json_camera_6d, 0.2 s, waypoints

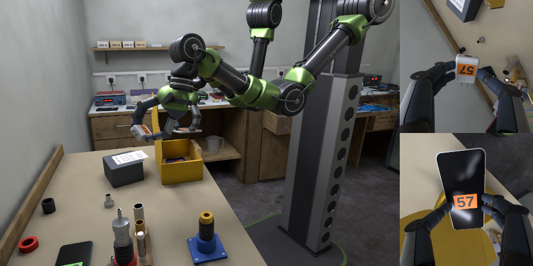R -60 -28 1074, -10 99 11, 86 14 -50, 55, tips 0 -36 145, 12 36 147, -12 36 147. L -148 -9 714, -71 64 28, 61 77 -20, 35, tips 0 26 145, 12 -26 146, -12 -26 147. Base. Camera 485, 0 -94 -34
{"right": {"position": [-0.060, -0.028, 1.074], "rotation": [0.506, -0.043, 0.862, 0.857, 0.139, -0.496], "gripper": 0.055, "thumb": [0.000, -0.036, 0.145], "index": [0.012, 0.036, 0.147], "middle": [-0.012, 0.036, 0.147]}, "left": {"position": [-0.148, -0.009, 0.714], "rotation": [0.344, -0.024, 0.939, 0.610, 0.765, -0.204], "gripper": 0.035, "thumb": [0.000, 0.026, 0.145], "index": [0.012, -0.026, 0.146], "middle": [-0.012, -0.026, 0.147]}, "base": [0.000, 0.000, 0.000]}

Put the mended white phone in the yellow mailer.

{"right": {"position": [-0.063, -0.017, 1.042], "rotation": [0.212, -0.202, 0.956, 0.976, 0.085, -0.199], "gripper": 0.040, "thumb": [0.000, -0.008, 0.136], "index": [0.012, 0.013, 0.141], "middle": [-0.012, 0.013, 0.141]}, "left": {"position": [-0.148, -0.009, 0.714], "rotation": [0.345, -0.024, 0.938, 0.611, 0.765, -0.205], "gripper": 0.020, "thumb": [0.000, 0.014, 0.142], "index": [0.012, -0.016, 0.144], "middle": [-0.012, -0.016, 0.143]}, "base": [0.000, 0.000, 0.000]}
